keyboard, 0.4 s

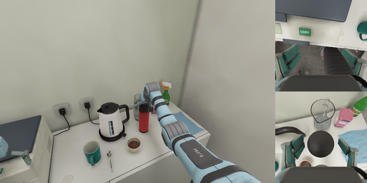R 44 482 659, -12 82 56, 98 0 20, 102. L -467 477 240, 0 100 0, 84 0 54, 120. Camera 706, 0 50 86, 100 0 0

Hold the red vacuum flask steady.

R> d1 f6 s4 i5 j1 z17
